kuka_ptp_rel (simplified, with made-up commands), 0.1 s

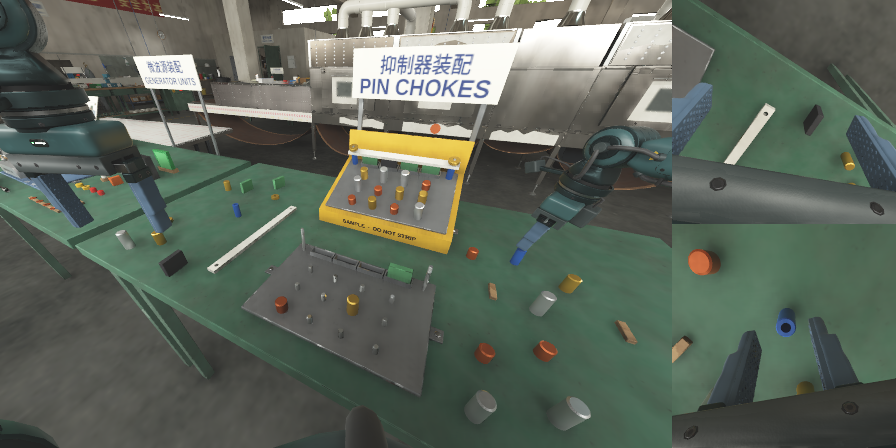R joints 118 55 -120 78 -70 78 -22, 541 -372 922, 13 11 -99, 65 -76 0, 40. L joints 144 69 -112 112 119 -110 45, 340 327 1060, 0 0 -100, 0 100 0, 110. Torso joints 281. Base. Head 6 34. Camera 117 9 1227, 82 8 -57, 10 -99 0

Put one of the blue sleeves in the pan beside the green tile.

R: PTP_REL {A1 -0.39, A2 0.06, A3 -0.04, A4 0.16, A5 -0.15, A6 -0.42, A7 0.09}
R: GRIP(32.1)
